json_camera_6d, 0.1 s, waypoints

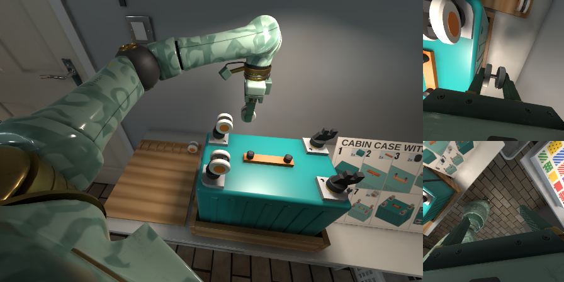R 515 127 48, 0 71 71, 79 43 -44, 110. L 117 -88 542, -1 71 71, 12 -70 70, 37. Base. Head 38 45. Camera 624, 0 -71 -71
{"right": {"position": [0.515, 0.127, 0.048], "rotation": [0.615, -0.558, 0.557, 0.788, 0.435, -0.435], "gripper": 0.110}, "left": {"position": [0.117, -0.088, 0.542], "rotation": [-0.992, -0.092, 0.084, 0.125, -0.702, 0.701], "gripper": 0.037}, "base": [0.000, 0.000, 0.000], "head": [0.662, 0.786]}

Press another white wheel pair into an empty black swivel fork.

{"right": {"position": [0.515, 0.127, 0.047], "rotation": [0.615, -0.559, 0.557, 0.789, 0.435, -0.434], "gripper": 0.110}, "left": {"position": [0.176, -0.092, 0.488], "rotation": [-0.993, -0.085, 0.081, 0.118, -0.700, 0.704], "gripper": 0.000}, "base": [0.000, 0.000, 0.000], "head": [0.654, 0.786]}
